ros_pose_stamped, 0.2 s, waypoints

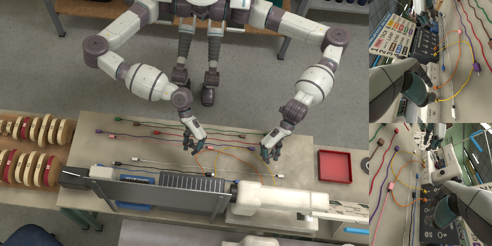R 845 38 136, 54 -22 -81, 50 86 10, 8, tips 21 38 153, 24 78 155, 8 54 92. L 840 411 133, 52 24 -82, -52 85 -9, 8, tips 22 -38 153, 24 -78 155, 8 -55 92. Base. Camera 1466 73 1757, -42 -4 -91, -13 99 1
right_pose: {position: {x: 0.8453, y: 0.0377, z: 0.1361}, orientation: {x: 0.263, y: 0.915, z: -0.031, w: 0.305}}
right_gripper: {position: 0.0083}
right_thumb: {thumb_x: 0.0215, thumb_y: 0.0378, thumb_z: 0.1533}
right_index: {index_x: 0.0238, index_y: 0.0785, index_z: 0.1548}
right_middle: {middle_x: 0.0084, middle_y: 0.0544, middle_z: 0.0921}
left_pose: {position: {x: 0.8399, y: 0.4109, z: 0.1330}, orientation: {x: -0.272, y: 0.914, z: 0.041, w: 0.298}}
left_gripper: {position: 0.0080}
left_thumb: {thumb_x: 0.0217, thumb_y: -0.0381, thumb_z: 0.1531}
left_index: {index_x: 0.0238, index_y: -0.0781, index_z: 0.1548}
left_middle: {middle_x: 0.0083, middle_y: -0.0547, middle_z: 0.0919}
base: {forward: 0.0000, left: 0.0000, turn_left: 0.000}

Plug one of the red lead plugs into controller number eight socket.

right_pose: {position: {x: 0.8265, y: 0.0108, z: 0.1372}, orientation: {x: 0.340, y: 0.888, z: -0.061, w: 0.302}}
right_gripper: {position: 0.0085}
right_thumb: {thumb_x: 0.0215, thumb_y: 0.0375, thumb_z: 0.1528}
right_index: {index_x: 0.0232, index_y: 0.0778, index_z: 0.1545}
right_middle: {middle_x: 0.0084, middle_y: 0.0544, middle_z: 0.0923}
left_pose: {position: {x: 0.8199, y: 0.4165, z: 0.1349}, orientation: {x: -0.351, y: 0.887, z: 0.067, w: 0.293}}
left_gripper: {position: 0.0082}
left_thumb: {thumb_x: 0.0216, thumb_y: -0.0384, thumb_z: 0.1531}
left_middle: {middle_x: 0.0081, middle_y: -0.0548, middle_z: 0.0920}
base: {forward: 0.0001, left: 0.0000, turn_left: 0.000}
